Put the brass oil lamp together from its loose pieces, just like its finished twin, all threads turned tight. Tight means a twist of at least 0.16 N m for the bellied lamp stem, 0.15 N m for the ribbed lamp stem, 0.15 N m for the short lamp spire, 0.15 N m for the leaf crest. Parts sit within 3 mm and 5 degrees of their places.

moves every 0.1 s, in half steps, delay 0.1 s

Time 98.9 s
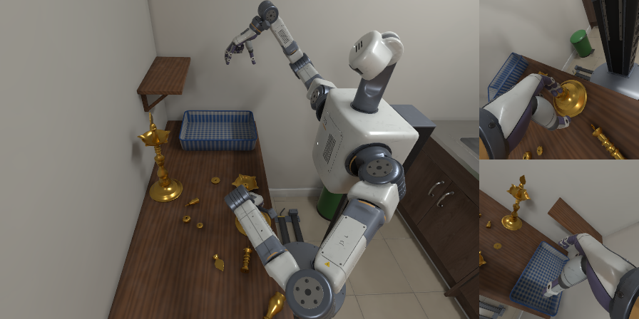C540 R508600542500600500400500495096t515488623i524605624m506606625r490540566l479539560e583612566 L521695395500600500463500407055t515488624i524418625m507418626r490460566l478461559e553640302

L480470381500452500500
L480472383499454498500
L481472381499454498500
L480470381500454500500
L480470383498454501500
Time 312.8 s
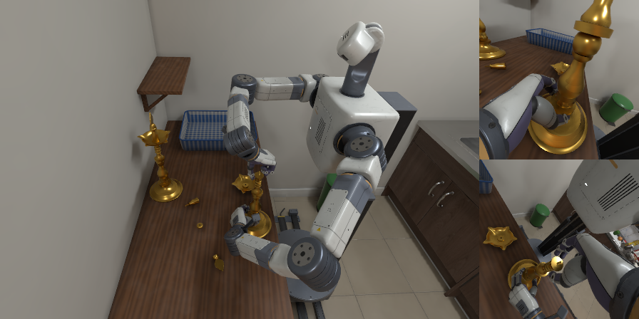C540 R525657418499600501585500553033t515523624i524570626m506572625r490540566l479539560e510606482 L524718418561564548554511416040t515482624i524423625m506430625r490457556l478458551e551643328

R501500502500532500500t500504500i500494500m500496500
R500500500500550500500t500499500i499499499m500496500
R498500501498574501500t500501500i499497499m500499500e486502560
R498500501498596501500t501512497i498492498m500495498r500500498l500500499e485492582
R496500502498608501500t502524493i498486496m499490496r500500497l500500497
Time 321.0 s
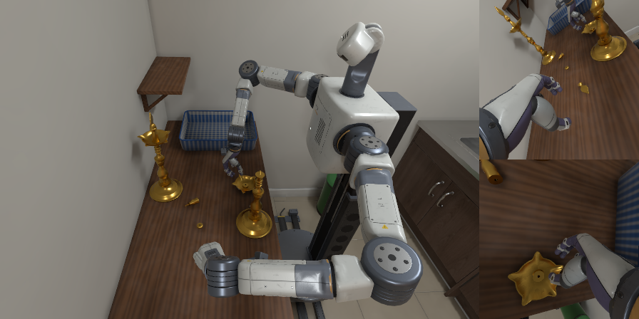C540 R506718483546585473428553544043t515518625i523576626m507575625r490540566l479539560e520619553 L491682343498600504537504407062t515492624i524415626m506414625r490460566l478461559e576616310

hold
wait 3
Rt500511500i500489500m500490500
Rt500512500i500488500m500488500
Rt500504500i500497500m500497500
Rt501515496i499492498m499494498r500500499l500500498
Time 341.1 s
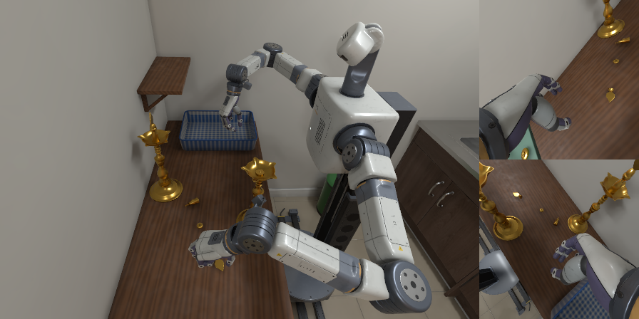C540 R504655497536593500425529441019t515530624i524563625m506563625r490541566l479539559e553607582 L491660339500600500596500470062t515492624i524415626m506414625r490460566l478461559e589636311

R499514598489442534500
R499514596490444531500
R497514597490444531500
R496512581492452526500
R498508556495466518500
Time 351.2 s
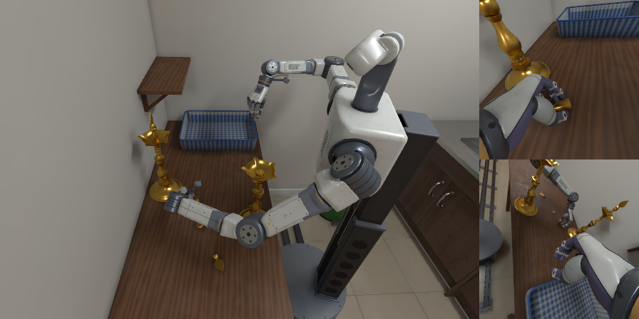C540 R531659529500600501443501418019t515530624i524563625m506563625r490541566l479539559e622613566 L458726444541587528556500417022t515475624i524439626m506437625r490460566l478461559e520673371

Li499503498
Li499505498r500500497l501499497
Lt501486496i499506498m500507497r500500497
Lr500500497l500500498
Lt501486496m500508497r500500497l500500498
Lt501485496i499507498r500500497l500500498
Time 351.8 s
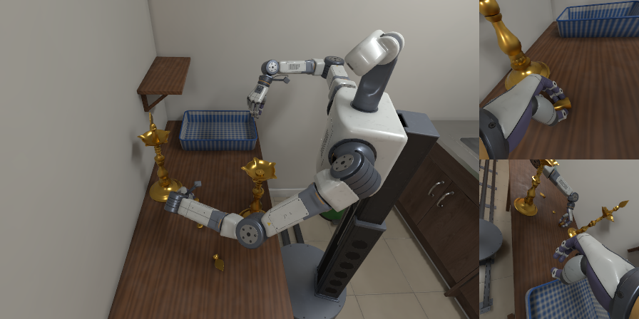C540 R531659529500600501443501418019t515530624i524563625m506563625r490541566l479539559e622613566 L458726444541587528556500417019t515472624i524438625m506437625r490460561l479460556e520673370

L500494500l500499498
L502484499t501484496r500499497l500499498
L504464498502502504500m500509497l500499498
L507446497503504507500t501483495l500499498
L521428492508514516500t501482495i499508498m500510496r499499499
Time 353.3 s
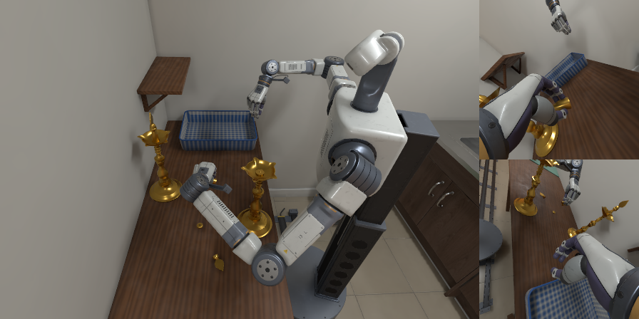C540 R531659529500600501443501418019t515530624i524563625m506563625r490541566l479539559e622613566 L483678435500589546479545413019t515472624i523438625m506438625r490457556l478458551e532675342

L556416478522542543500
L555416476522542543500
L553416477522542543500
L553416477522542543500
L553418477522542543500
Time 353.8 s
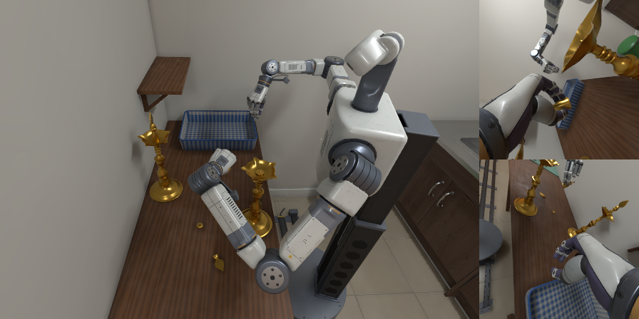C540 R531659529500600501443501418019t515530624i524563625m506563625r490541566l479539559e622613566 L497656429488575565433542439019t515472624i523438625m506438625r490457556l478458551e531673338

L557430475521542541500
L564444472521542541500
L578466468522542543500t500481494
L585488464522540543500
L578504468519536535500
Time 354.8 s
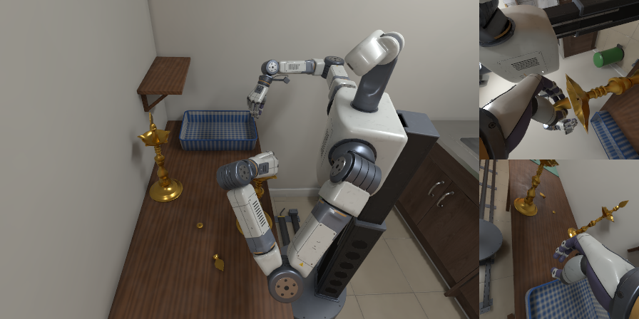C540 R531659529500600501443501418019t515530624i524563625m506563625r490541566l479539559e622613566 L527645418496547588400502495019t515472624i523438625m506438625r490457556l478458551e541678334

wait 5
L500500500
hold
hold
L501502502
L501504502499500498500
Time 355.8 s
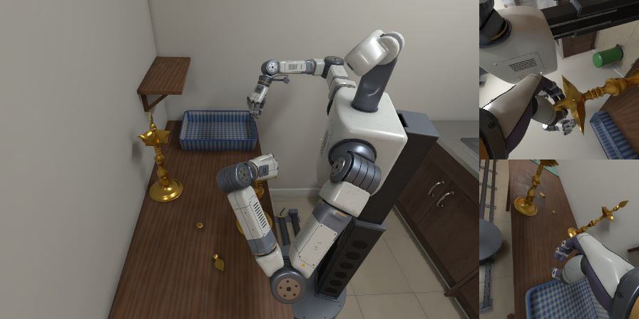C540 R531659529500600501443501418019t515530624i524563625m506563625r490541566l479539559e622613566 L527646418496547588400501495019t515472624i523438625m506438625r490457556l478458551e541678335

L503506501
L501510502
L500510500
L500510500
hold
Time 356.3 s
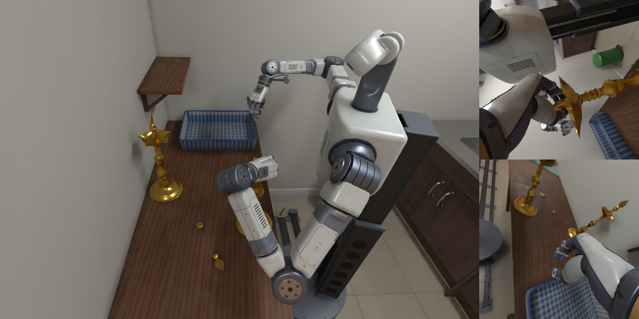C540 R531659529500600501443501418019t515530624i524563625m506563625r490541566l479539559e622613566 L527649418496547588400502495019t514472624i523438625m506438625r490457556l478458551e543679334

L500500500
hold
hold
hold
hold
hold
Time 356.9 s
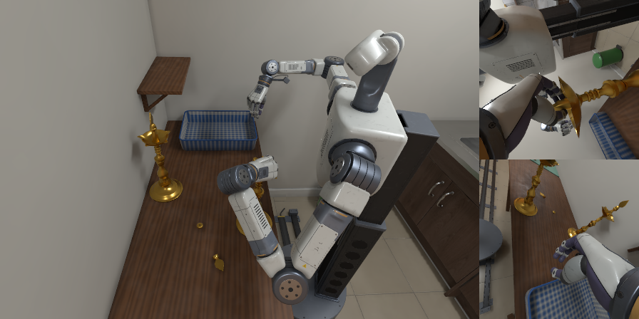C540 R531659529500600501443501418019t515530624i524563625m506563625r490541566l479539559e622613566 L527649418496547588400502495019t514472624i523439625m506438625r490457556l478458551e543679334

L497500499500510500500
L496500500500520500500e473484499
L494502501500530500500e462470494
L494500501500534500500i499507498m500511494e455464494
L494500501500536500500e453464502
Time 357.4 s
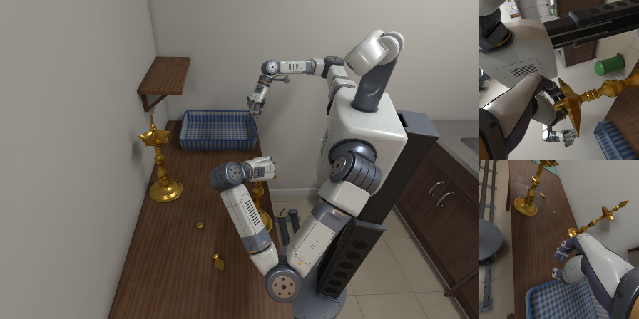C540 R531659529500600501443501418019t515530624i524563625m506563625r490541566l479539559e622613566 L527649418513547587401502514019t515472624i523438625m506439624r490457556l478458551e536674334

L495500504500536500500e452466507
L497500504500530500500e458466504
L497498504500524500500e465468501
L499494503500514500500e477474498
L501492502500506500500e486480493
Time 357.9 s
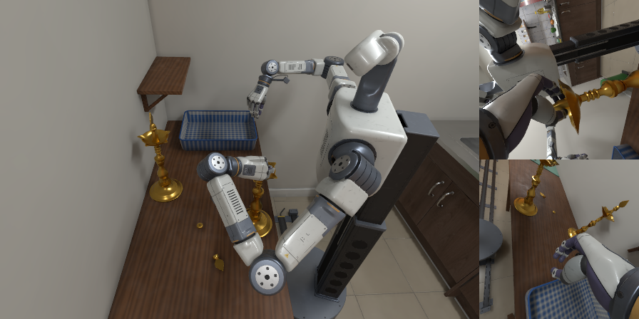C540 R531659529500600501443501418019t515530624i524563625m506563625r490541566l479539559e622613566 L526649418534547582407503537019t516472624i523438625m506438624r490457556l478458551e526666334

Le493488494
Lt498481494m500510496
L503494501
hold
hold
L503498501
Lt496481494
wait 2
R500496487500490500500t500496500i500504500m500504500 L500498500t496484495i499507498m499508497
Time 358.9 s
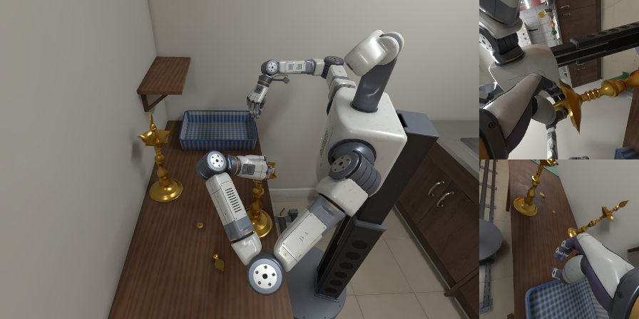C540 R531659529500600501443501418019t515530624i524563625m506563625r490541566l479539559e622613566 L526648418534547581407503537019t517472624i523438625m507438624r490457556l478458551e526664333

R500492467500480500500t500491500i500509500m500510500 Lt498493498i500503499m499504498
R498486439500462500500i500509500 Lt500501500i500499500m500499500
R497480418500446500500 Lt500503500i500497500m500497500
R495476401500436500500 L500496500t500504500i500495500m501495500
R495474394499434498500 L498494496t499513500i500484500m500485500r500502503l500502502
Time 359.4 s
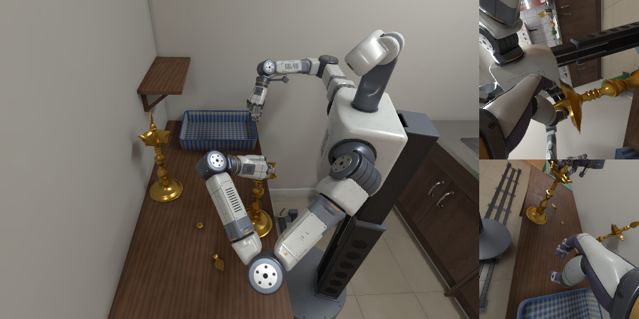C540 R530656515500600501472501404037t515521624i524573625m506573625r490541566l479539559e607612567 L527648418534547582407502537024t517475624i524436625m507436624r490457556l478458551e525664334

R496474393499432498500e385480486 L495488485t499524500i500475500m500476501r500501503l501503503
R496474393500430500500 L488480470t499522500i500476500m499475501r500502507l501502506
R496474393500432500500 L482474458497498499500t499514500r500500504l500500504
R495474392497432499500 L477474447493496494500r500501502l500500503
R495474392497432499500e372480439 L470486441484488485500r500500502l500500502
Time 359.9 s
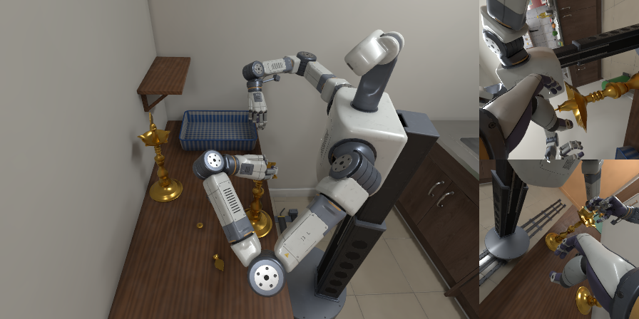C540 R529649487500600501533501406037t515521624i524573625m506573625r490541566l479539559e575608560 L524643411534548581407503536077t515499625i524408625m506408626r490459562l478461557e525660329

R495474394500434500500 L467504440475480474500
R496472393500432500500 L464520437467472467500r500500502l500500502
R496472393499432498500 L463530436462468462500r500500502e535468442
R496472393499432498500 L460534435460466461500l501500501
R496470393500432500500e402480371 L461536436459466460500
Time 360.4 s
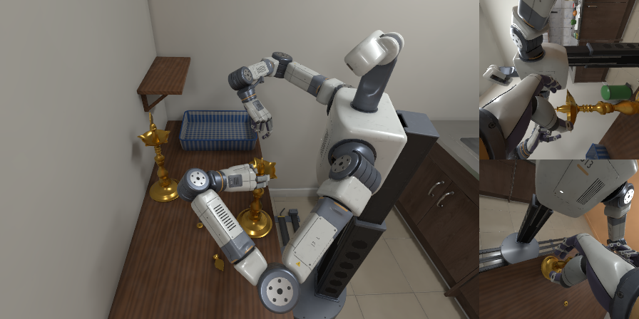C540 R528642459500600500581500442037t515521624i524573625m506573625r490541566l479539559e544603536 L515647395531560574407535511078t515500625i524407625m506407626r490459565l478461559e533653315

R496472393500432500500e416478365 L463538445459466460500r500501501
R496470393500432500500e432478360 L469540457460466461500
R498470393498432501500e447480355 L479548483460466461500
R498474397498434501500e466464352 L492558511460468461500
R499488412500444500500e485454374 L502564532460468461500
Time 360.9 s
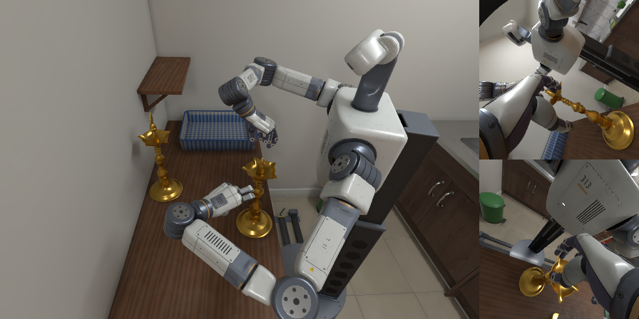C540 R527634431500600500600500500037t515521624i524573625m506573625r490541566l479539559e528597499 L507659384535573559429562467078t515500625i524407625m506407626r490460566l479461559e537649309

R497502433500456500500e498456402 L505568544458466462500
R498524463500476500500e500480445 L508570549460466461500
R499544485498490501500e497508479 L507572552460466461500
R499554498e493526499 L506570550461466463500
R499556503e493528503 L506572550460466461500
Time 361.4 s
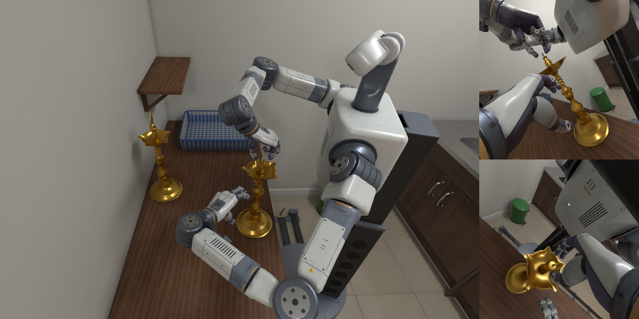C540 R527638419500600500596500527037t515521624i524573625m506573625r490541566l479539559e527592485 L509675394546577544463562431078t515500625i524407625m506407626r490460566l479461559e539651310

R499548503 L507572548460466461500
R500540500 L506572546460466461500
R500526500 L506572546460466461500
R500514500 L506572546461468463500
R500506500 L510568544464470466500
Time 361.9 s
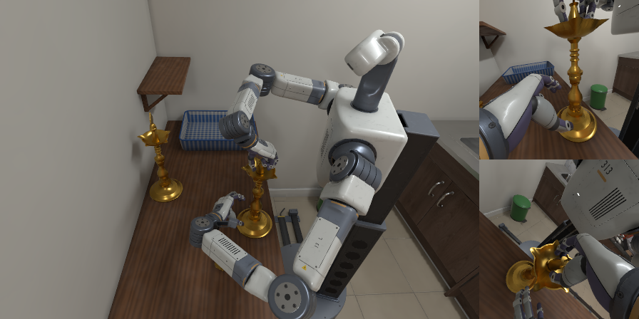C540 R526650419500600500596500527037t515521624i524573625m506573625r490541566l479539559e526599486 L511696407563571532511533406078t515500625i524407625m506407626r490460566l479461559e538657315

L512562539469474471500
L521552530477482480500
L525542521489490490500
L530534517496496497500e506506499
L531530514e506506499
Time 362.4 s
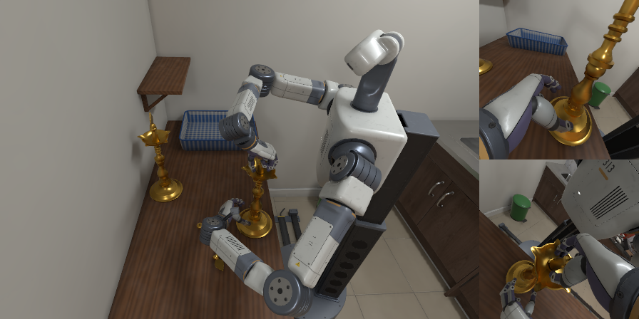C540 R527650419500600500596500527037t515521624i524573625m506573625r490541566l479539559e525599486 L516710415571564529530509405078t515500625i524407625m506407626r490460566l479461559e538662318

L532528512
L532526512
L529526511
L522520509
L515514508
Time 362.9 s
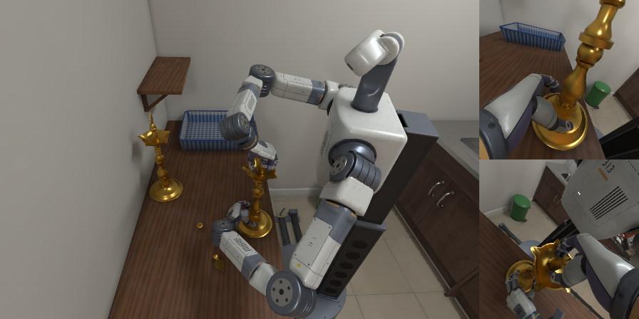C540 R527650419500600500596500527037t515521624i524573625m506573625r490541566l479539559e525599486 L524717418571564529531509405078t515500625i524407625m506407626r490460566l479461559e540664318

L509506505
hold
hold
hold
Re498508501
Re496530500
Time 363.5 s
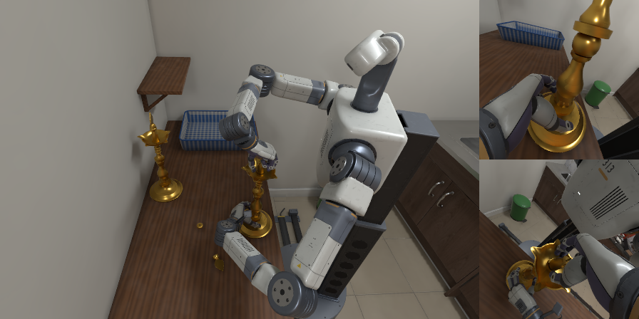C540 R527650419500600500596500527037t515521624i524573625m506573625r490541566l479539559e525599486 L526718419571564529531509405078t515500625i524407625m506407626r490460566l479461559e541665319

Re493552499 L500502500
Re494560496
Rt500505500i500495500m500495500e496554495
R500500500503502501500
R499498498501504502500t500505500i500495500m500495500
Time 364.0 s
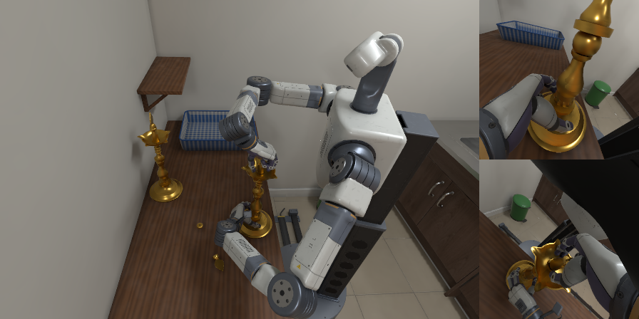C540 R526650419500600500596500526033t515523624i524571625m506571625r490541566l479539559e524611485 L526718419571564529531509405078t515500625i524407625m506407626r490460566l479461559e541665318

R501502497500508500500t500504500i500495500m500495500
R500500500500516500500t500504500i500495500m500495500e500494509
R500500500500532500500i500495500m500495500
R498500501500552500500t500504500i500495500m500495500
R498502501500580500500t500501500i500499500m500499500e508506569
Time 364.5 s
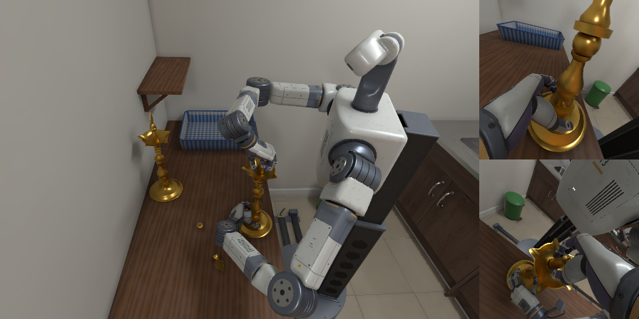C540 R526650419500600500600500509021t515528624i524564626m506564625r490541566l479539559e525611490 L526718419571564529531509405078t515500625i524407625m506407626r490460566l479461559e541665319

R498500501500602500500t501506499i499497499m500498499r500500499l500500499e515496588
R498500501498610501500t502510497i499495498m500496498r500500497l501500497
R498500501498614501500t502512496i499494498m500494497e529488604
R498500501498616501500r500500497l501501497
R498500501498612501500t502512497i498492498m499493498r500500497l501501497e540456590
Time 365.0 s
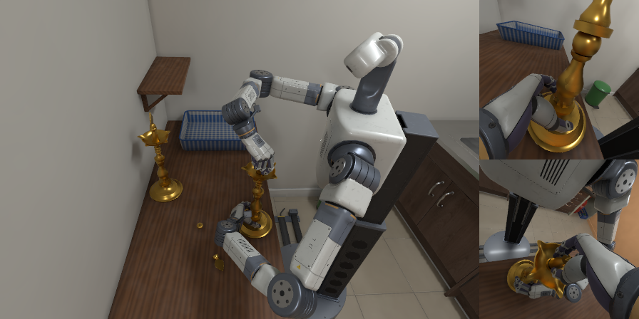C540 R526650419500600501567501426018t515530624i524564625m507563625r490540563l479539557e531608514 L525718419571564529531509405078t515500625i524407625m506407626r490460566l479461559e541664319

R498500501498604501500
R498498501500596500500r500500497l500500498e536424545
R498498501498588501500l500500498
R498500501498580501500t501512497r500501497l500500498
R499500503500578500500
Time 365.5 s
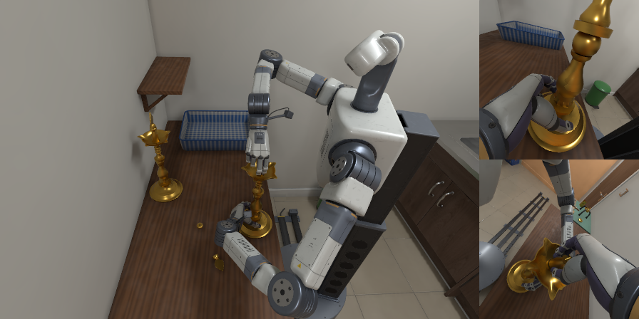C540 R526650419500600500486500401018t516530624i524563626m506562625r490540559l479540553e539590524 L526718419571564529531509405078t515500625i524407625m506407626r490460566l479461559e541665318

R501500502502580499500e501466484
R498500501500582500500r500501498l500501499e488494475
R498500501500590500500
R499500503500600500500
R500500500500610500500t500512496r499501499l500501499
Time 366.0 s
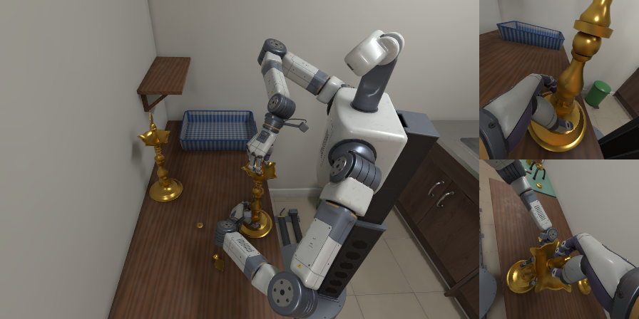C540 R526650420500600500422500437018t516530624i524564626m506562625r490542556l479541551e537583514 L526718419571564529531509405078t515500625i524407625m506407626r490460566l479461559e541665319

R498500501500612500500e480460388
R498500501500614500500
R499500503502614499500
R501500502502614499500e494490392
R501500502502614499500
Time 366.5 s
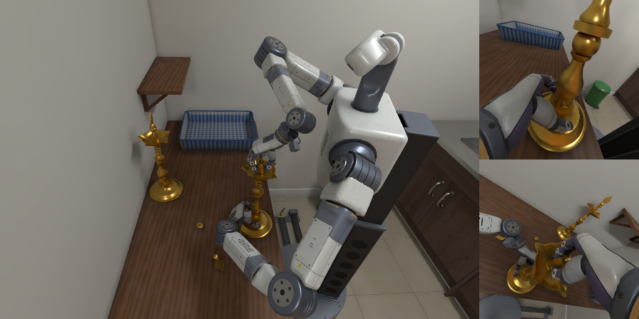C540 R526650419500600500406500533018t515529624i524562625m506561625r490543556l478542551e533576486 L526718419571564529531509405078t515500625i524407625m506407626r490460566l479461559e541665319

R501500502500606500500
R501500502500568500500
hold
R501500502500504500500
hold
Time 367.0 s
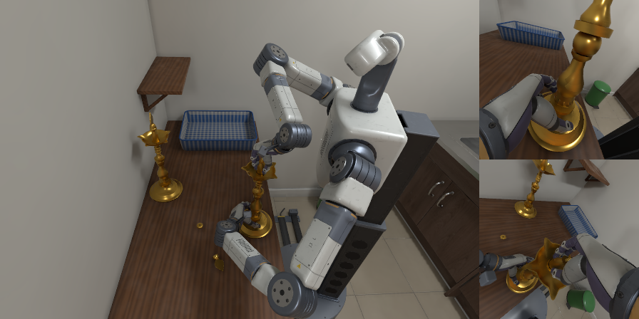C540 R527650419500600500442500581018t515529624i523562625m506561625r490543556l478542551e532578476 L526718419571564529531509405078t515500625i524407625m506407626r490460566l479461559e541665319

hold
R501500502500496500500t500510498i499495499m500497499 Lt500497500i500505500m500505500
R501500502500490500500t500503499i500498499m500499499
R499500503500472500500t500499500i500501500m500501500 Lt500497500i500505500m500505500
R499500503500452500500t500497500i500503500m500503500 Lt500497500i500505500m500505500
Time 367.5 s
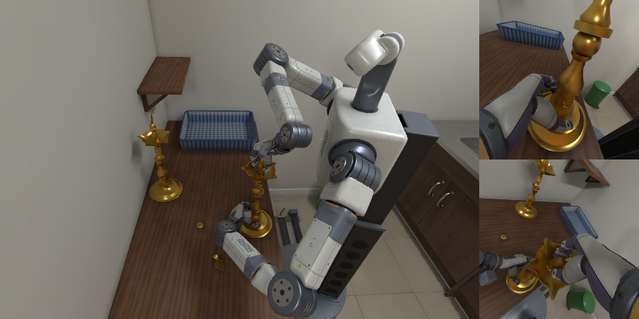C540 R527650419500600500438500579019t515529624i524563626m505562625r490543556l478542551e532577477 L526718419571564529531509405071t515498625i524411625m506411626r490460566l479461559e541665319

R499500503499426498500t499495500i500505500m500506500 Lt500497500i500505500m500505500
R501500502499406498500t500493500i500508500m500509500r500500503l500499504 Lt500497500i500505500m500505500
R500500500498398501500t500495500i500506500r500499504l500499503e493528594 Lt500497500i500505500m500505500
R500498500498396501500t500499500i500503500m501504500r500498507l501498506 Lt500497500i500505500m500505500
R498500501500396500500t500501500r500499504l500499503 Lt500497500i500505500m500505500
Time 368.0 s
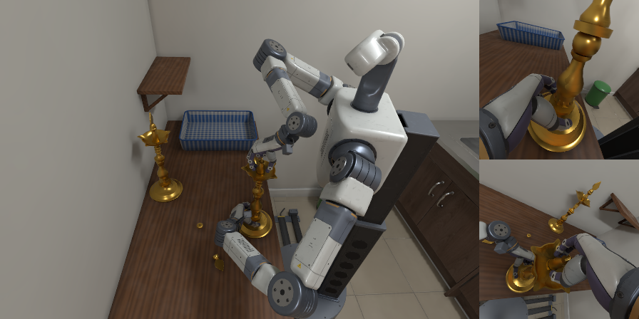C540 R526650419500600500403500525034t515522624i524570626m505570625r490542558l478541553e532579491 L526718419571564529531509405061t515494625i524418625m506418626r490460566l479461559e541665319

R498500501500396500500r500501504 Lt500496500i499500500m500505500
R500500500500394500500r500500502l500500502e522540609 Li500499500m500505500
R500500500498396501500r500500502 Lt500496500m500506500
R500500500497406499500 Lt500496500m500506500
R497500499499412498500r500499501l501500502 Lt500496500m500506500
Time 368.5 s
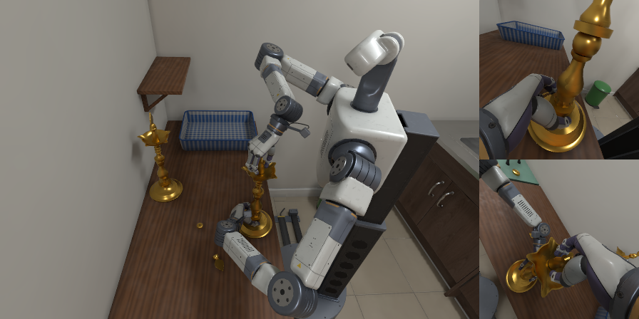C540 R526650420499600501429500430034t515522624i524571626m506571625r490541564l478539558e537591521 L526718419571564529531509405051t515489625i524419625m506426626r490460566l479461559e541665318

R496500497499416498500r500499501 Lt500495500m500500499
R498500496499418498500 Lt500495500
R499500498498420501500r500500501e493536499 Lt500498500i500501500m500503499
R499500498498416501500 Lt500489498i499507499m500510498r500500499l500500499
R499500498500408500500 Lt501477495i499513499m499516496r500500497l500500497
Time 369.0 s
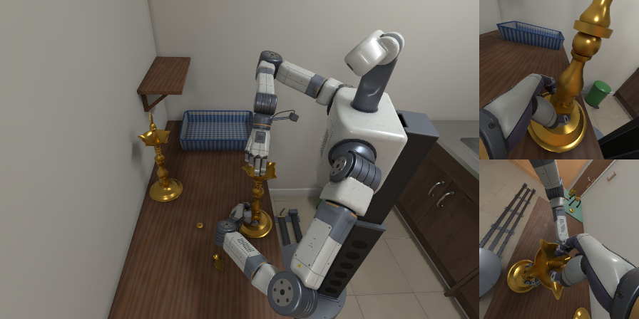C540 R526650419500600500495500400034t515522624i524571626m506571625r490540566l479539560e536601524 L526718419571564529531509405047t515484625i524419625m506426625r490460566l479461559e541665318

R499502498500402500500 Lt503467490i498517497m499520493
R499502498500396500500e466548437 Lt503469491i499517497r500500497
R501500497500396500500 Lt504468491i498518497m499521493r500500497l501499498e500498500
R501500497500396500500e470514412 Ll501499498
R502502499500394500500 Lr500500497l501499498
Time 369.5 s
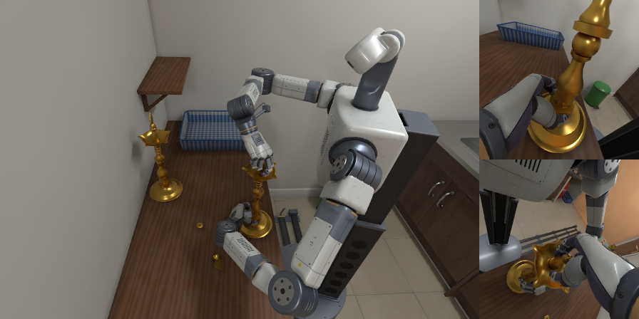C540 R526650419500600500575500434034t515522624i524571626m506571625r490540566l479539560e528613507 L526718419571564530531510405041t514481624i524422625m507428625r490460561l479460556e541665319

R500498500501394502500e480480410 Lm499521492r500500497l500500498
R500500500501396502500e487436411 Le497500499
R500500500501396502500e495428414 Lr500499497l500500498
R500500500501426502500
R500498500500466500500
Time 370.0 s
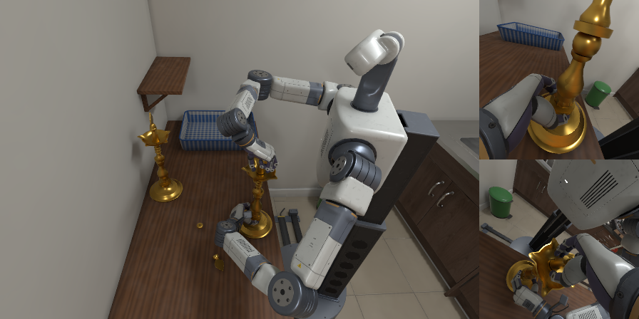C540 R526650419500600500599500512034t515522624i524571626m506571625r490540566l479539560e525604489 L526718419571564530531510405041t515481624i524422626m508429626r490460558l479460553e541665318

Lt505468490r499499499l500499499
R499502503
hold
Lr500498499l500499499
hold
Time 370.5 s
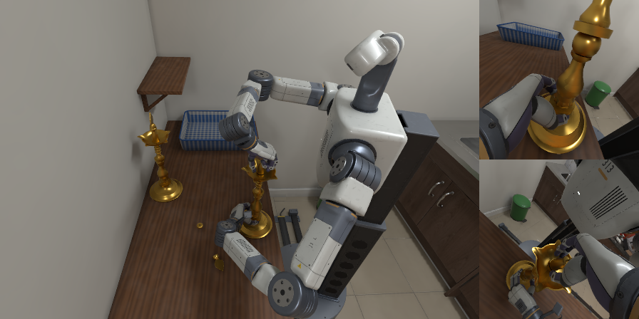C540 R527650419500600500596500527034t515522624i524571626m506571625r490540566l479539560e525603485 L526718419571564530531510405041t514481624i524422626m508429626r490458556l478459551e541665318

Re498516501
Re496530497
Rt500505500i500495500m500495500e496540497
R499500498
R500500496500504500500t500505500i500494500m500495500e500500500 Lt506468491
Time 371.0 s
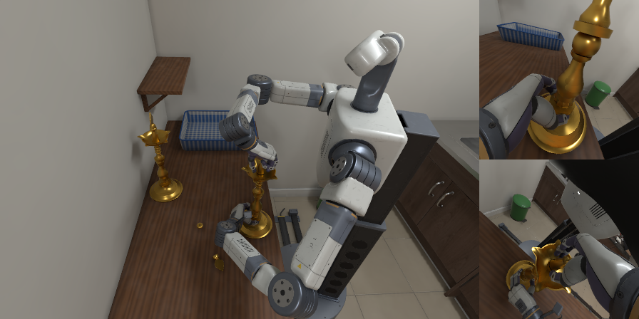C540 R526650419500600500596500527032t515523624i524570626m506570625r490540566l479539560e524609485 L526718419571564530531510405041t514481624i524422626m508429626r490457556l478458551e541665318

R501500497501508502500t500504500i500494500m500495500e500492500
R500500500500516500500t500504500i500494500m500495500e500506509
R498500501500530500500t500502500i500499500m500495500
R496500502500550500500t500499500m500495500
R498502501500578500500t501503499i499495499m500498499
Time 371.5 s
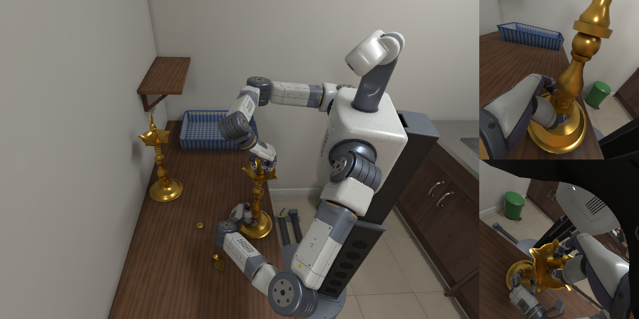C540 R527650418500600500599500514020t514528625i524564626m506563626r490540566l479539560e524610487 L526718419571564530531510405041t515481624i524422626m508429626r490457556l478458551e541665318

R499502503500600500500t501508498i499492498m500496498r500500498l500500499e514502591
R497502504500612500500t502514497i499491498m499495497r500500497l500500497 Lt507468490
R497500504500614500500t502514496m499494497l501500497e529484604
R497500504498614501500r500500497
R497500504498614501500r500500497l501501498e540454590
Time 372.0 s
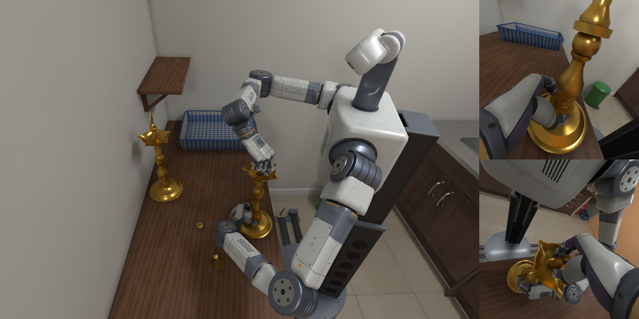C540 R526650418500600501576501435018t514530624i524562626m506562625r490540563l479539557e528610508 L526718419571564530531510405041t515481624i524422626m508429626r490457556l478458551e541664319

R499500503498606501500t503512497i498491497l501500498
R499500503498598501500m500494498r500500497l500500498e538422548
R499500503498588501500l500500498
R499500503498580501500
R499500503500574500500m500495498r500501497l500501498 Lt508468491i499517496
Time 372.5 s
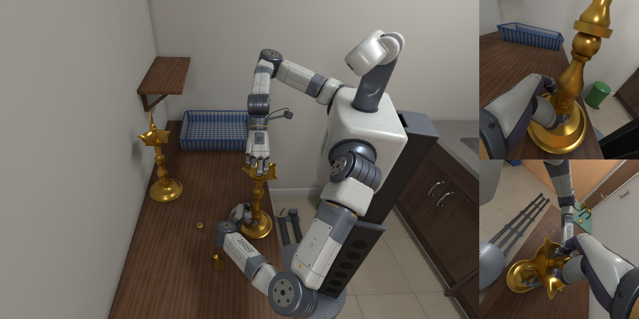C540 R526650418500600500487500401018t514530624i524562626m506562625r490540559l479540554e539589523 L526718419571564530530510405041t515481624i524422626m508430625r490457556l478458551e541665318

R502500504500574500500e508456483
R502502504500580500500t503511497i498492498m500496499l500501498e487508482
R499500503500586500500t503512496i498491497m500495498r500501499e469538468
R499500503500594500500t503512497l500501499
R501500502500606500500r500501499
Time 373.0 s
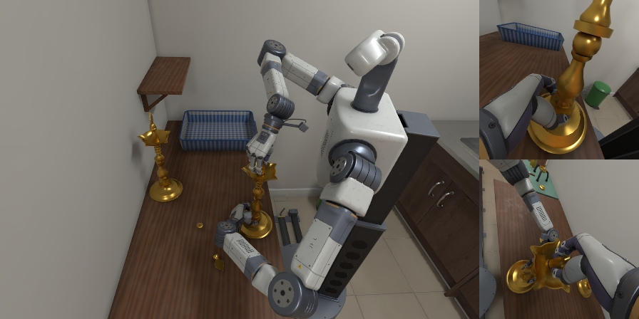C540 R526650419500600500426500433018t515530624i524563626m506562625r490541557l478541551e536588516 L526718419571564530530510405041t515482624i524423625m508430625r490457556l478458551e541665318

R501500502500612500500r499501499
R500500500500614500500e480468381
R500500500502616499500
R500500500502614499500e496476387
R498500501500614500500e502482402
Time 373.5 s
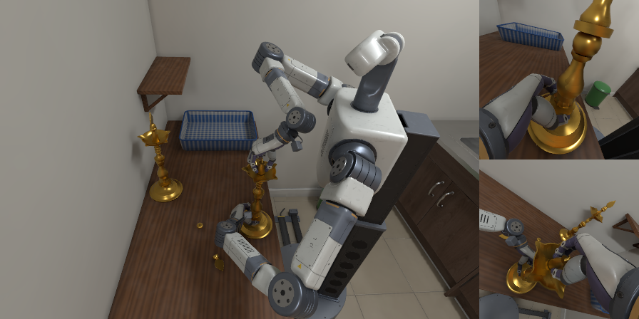C540 R527651419500600500404500527018t514529624i524562625m506561625r489542556l478542551e531581487 L526718419571564530530510405041t515482624i524423625m508430625r490457556l478458551e541665318

R498500501500614500500t503514496m500497499r500501500
R498500501502582499500 Lt508467491m497519493
R498500501501540497500
R496500502499510498500
hold
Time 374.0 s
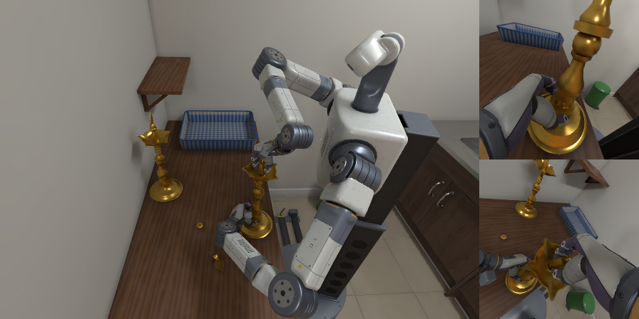C540 R527650419500600501442499581017t513529624i524561625m506561625r490543556l478542551e531581476 L526718419571564530530511405041t515482624i524423625m507430625r490457556l478458551e541665318

Rt504513497i499493498m500497499
R496500502499498498500t502506499i499497499m500499500
R496500502499494498500t500499500i500501500m500501500
R497500504499478498500t500498500i500503500m500503500 Lt509466490m498518493
R497500504497458499500t500496500i500505500m500505500
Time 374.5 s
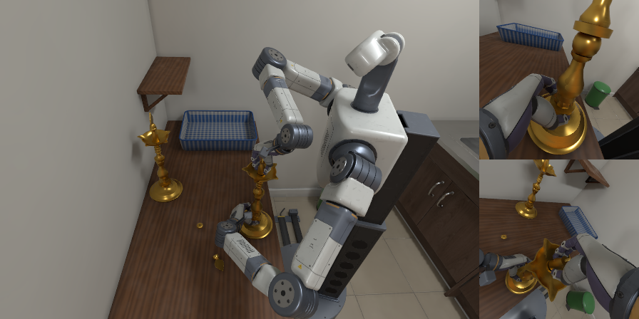C540 R527650419500600501437499577021t512527625i524563625m506562625r490543556l478542551e531581477 L526718419571564530530511405041t515482624i524423625m507430625r490457556l478458551e541665318

R497502504497434499500t501494500i500508500m500508500r500499502l500499501
R499502503500412500500t502494499m500507500r500500504l501498505e504490560
R499500503500400500500t502498500r500499504l500499503
R499500503500396500500r501497505l501499506
R499500503499396498500t501502500r500497504e510518606
